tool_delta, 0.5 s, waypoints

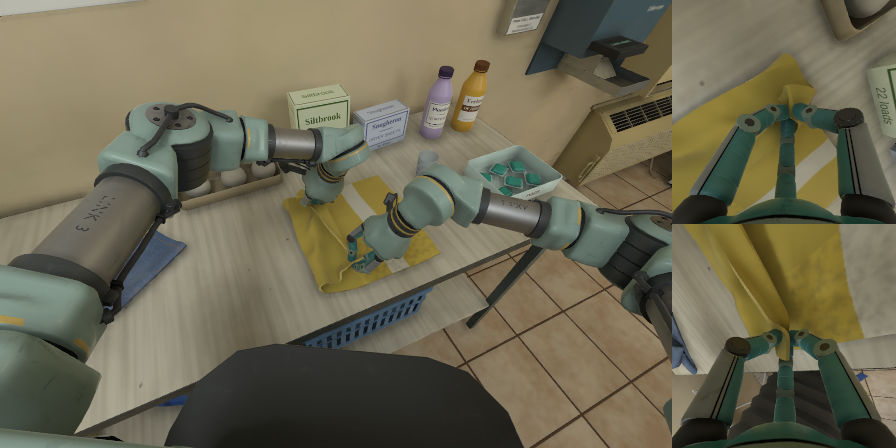R 44 542 350, -46 89 7, 69 40 -60, 0, tips 0 -9 147, 6 5 147, -4 5 147. L -63 545 528, -33 89 30, -33 -41 85, 6, tips 0 19 143, 5 3 146, -9 0 146. Base. Head 5 50. Camera 1451, 0 77 64, 100 0 0

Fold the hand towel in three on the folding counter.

R515514512506489508545t500532477i465479465m535477464 L486495511497504500525t500479489i463515465m536515468 B500500500
